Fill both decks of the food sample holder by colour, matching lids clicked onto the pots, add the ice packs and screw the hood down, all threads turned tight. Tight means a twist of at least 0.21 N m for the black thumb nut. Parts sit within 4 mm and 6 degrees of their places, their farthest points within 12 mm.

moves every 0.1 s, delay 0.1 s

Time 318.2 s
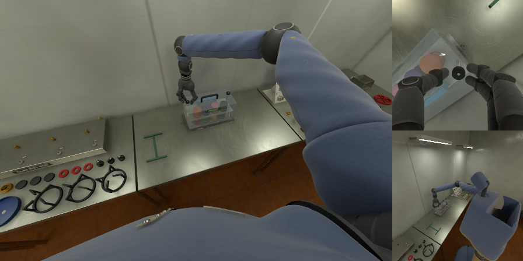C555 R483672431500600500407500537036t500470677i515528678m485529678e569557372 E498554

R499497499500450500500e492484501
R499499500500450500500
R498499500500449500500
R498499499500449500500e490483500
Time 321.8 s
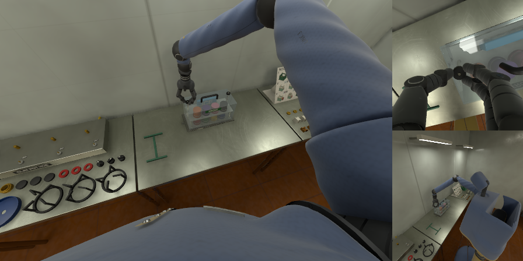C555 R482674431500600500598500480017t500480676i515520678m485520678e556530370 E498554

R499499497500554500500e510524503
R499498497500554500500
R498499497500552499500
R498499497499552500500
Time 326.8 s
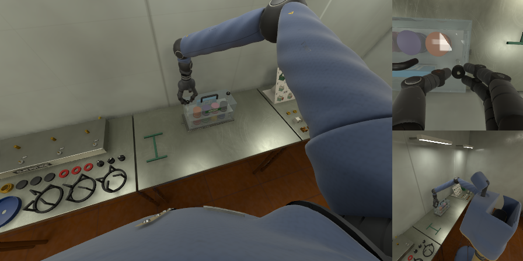C555 R483674432500600500404500472023t500475676i515521678m485519678e562540371 E498554

R500499498500532500500i500499500m500499500
R501499498500535500500t500510497i500492497m500492497
R501500498500526499500t500520492i500483493m500485493
Rt500525488i500479491m500478490
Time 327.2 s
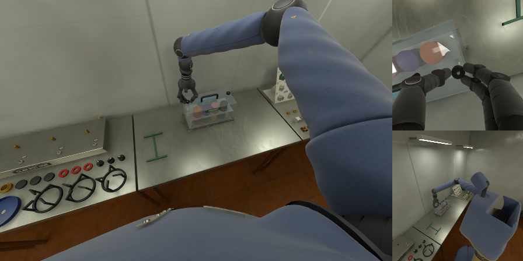C555 R483673431499600500401499514020t500476676i515520678m485518679e565544372 E498554

Rt500524489
R500499499500501500500
Rt500523490
hold
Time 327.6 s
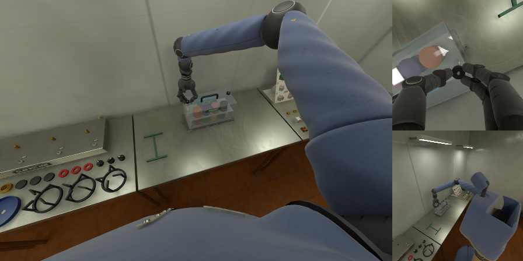C555 R483673431500600500403500523017t500478675i515519677m485517678e566545372 E498554

R500499499500507499500
R500499499500519499500e498507501
R500499498500526500500
R500499497500528500500
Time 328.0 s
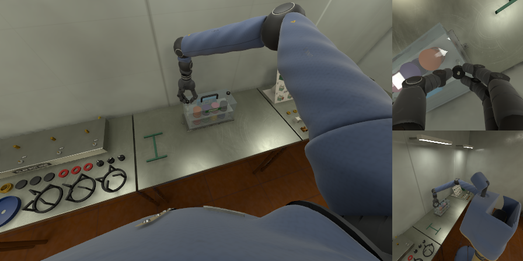C555 R483673431500600500407500536017t500479675i515519677m485516677e566547372 E498554

R500498497500521499500i500479492m500483493
R500498498500510499500
Ri500481493m500480492
hold
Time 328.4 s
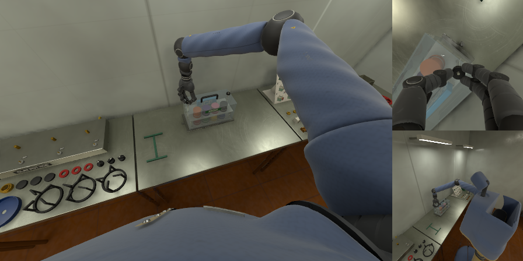C555 R483674431500600500420500561015t500479675i515517677m485516678e567551372 E498554

hold
R501499499500508500500
R500499499500519500500
R501499499500519499500
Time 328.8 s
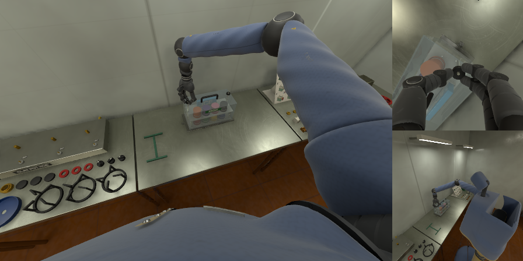C555 R483674431499600500426499567015t500479675i515516677m485517678e568551372 E498554

R501499499500510499500
Ri500484493m500477490
hold
Re496500501
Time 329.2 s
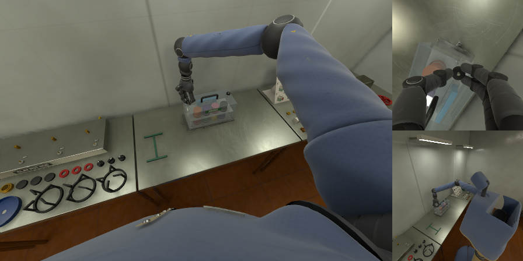C555 R483674431500600500435500576015t500479675i515515677m485518678e569553372 E498554

R502499500500509500500e494492500
R502499499500521500500e495493500
R501499499500529499500
R502499499500532499500
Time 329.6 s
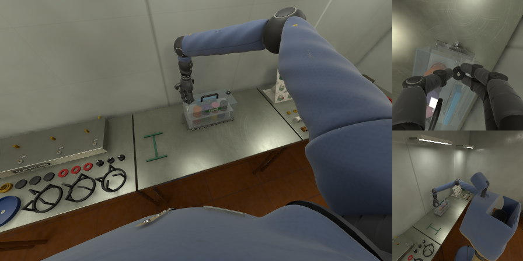C555 R483672431499600500450500586016t500479675i515515677m485520678e568549372 E498554

R503499500500525499500i500487494m500474489
Ri500490495m500472488
R505499500500504500500t500523490i500487494m500474491
hold
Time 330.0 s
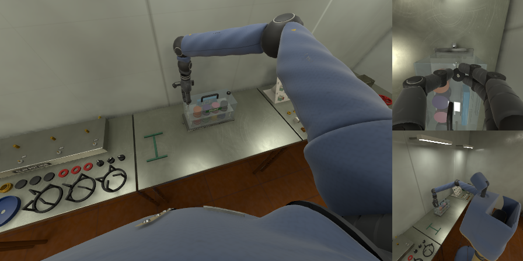C555 R483673430500600500474500597014t500480675i515511676m485521679e569552372 E498554

Rt500522490i500488494m500475491
Rt500510496i500494497m500487496
R505498500t500499500i500500499m500499500e496496500
Rt500498500i500502500m500501500e495495500
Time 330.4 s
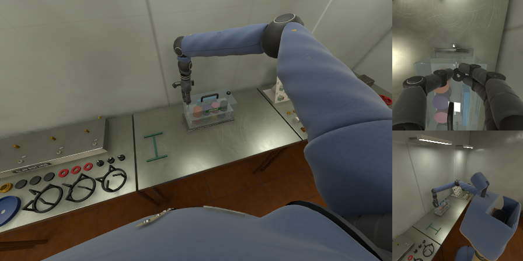C555 R482672430500600500475499597014t500480675i515511676m485522679e569552372 E498554

Rt500497500i500503500m500502500
Rt500496500i500504499m500503499
Rt500491501i500515500m500507499
Ri500520501m500508499
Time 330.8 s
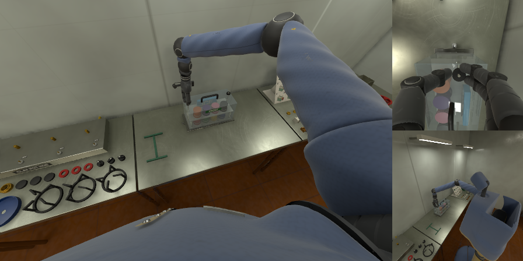C555 R482673430499600500475500597022t500476675i515514676m485526679e568551372 E498554

Ri500522502
Rm500502500
Rt500498501i500502501m500499500
Ri500497501
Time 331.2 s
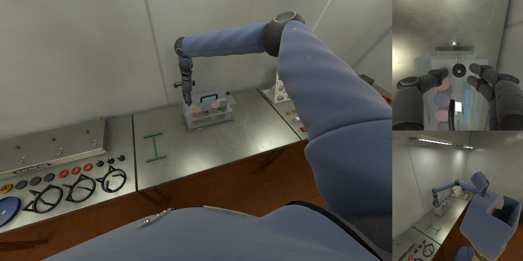C555 R483673431500600500476500597042t500469676i515535678m485532678e568551372 E498554

R496498498i500496500
R496498498i500497500m500499500
hold
hold
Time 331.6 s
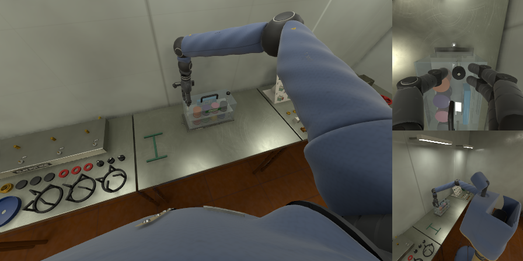C555 R483673430500600500476500597041t500468677i515531678m485531678e568551372 E498554

hold
hold
R498489498
R498478498e498487499
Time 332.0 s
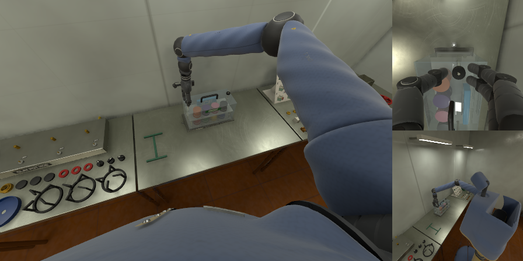C555 R483673430500600500476500597041t500468677i515531678m485531678e568551372 E498554

R499466497e498468498
R501459492e501465497
R504454484e510468496
R507461473e518478495
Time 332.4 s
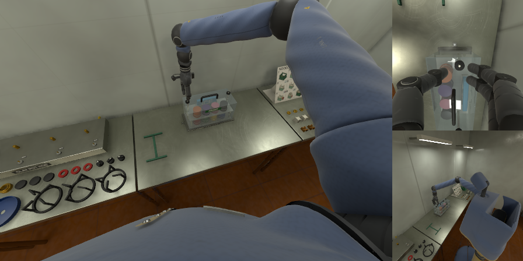C555 R483657428500600501475499597040t500468677i515531678m485531678e569538371 E498554

R510463467e522469492
R510470463e518467491
R510474462e519474491
R509478465
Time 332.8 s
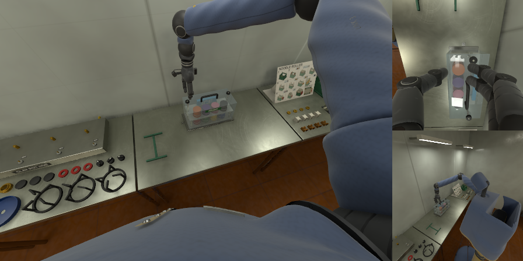C555 R487643414500600501475499597040t500468677i515531678m485531678e579524367 E498554

R506483473
R504489482
R501494491
R499497497
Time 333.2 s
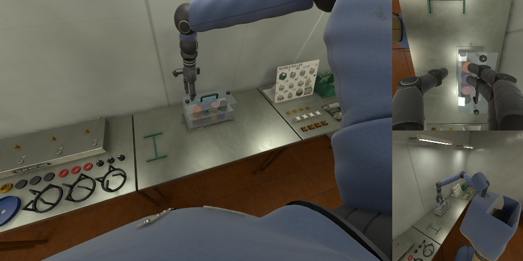C555 R491636405500600501476499597040t500468677i515531678m485531678e586518365 E498554

hold
R499499498
hold
hold
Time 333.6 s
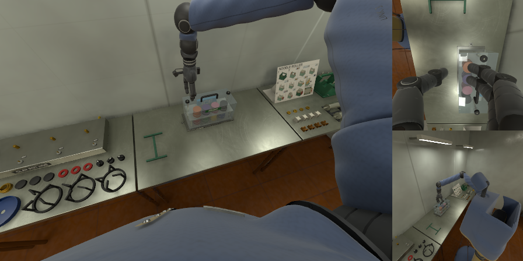C555 R491636404500600500476500597040t500468677i515531678m485531678e587518364 E498554

R500499499
R501499499
R501499499
hold
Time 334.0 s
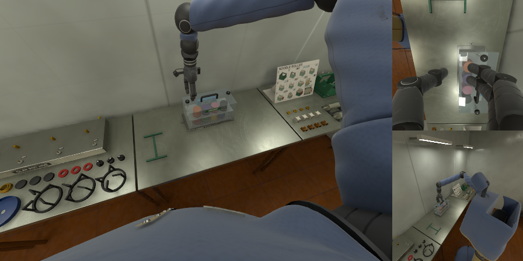C555 R491636404500600500476500597040t500468677i515531678m485531678e587518364 E498554

hold
hold
hold
hold
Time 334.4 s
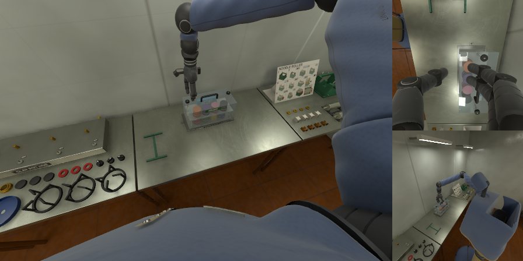C555 R491636404500600500476500597040t500468677i515531678m485531678e587518364 E498554

hold
hold
hold
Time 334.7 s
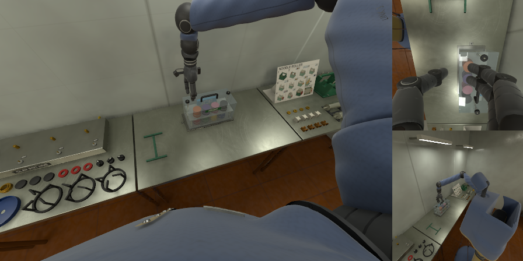C555 R491636404500600500476500597040t500468677i515531678m485531678e587518364 E498554

hold
R499499498
done
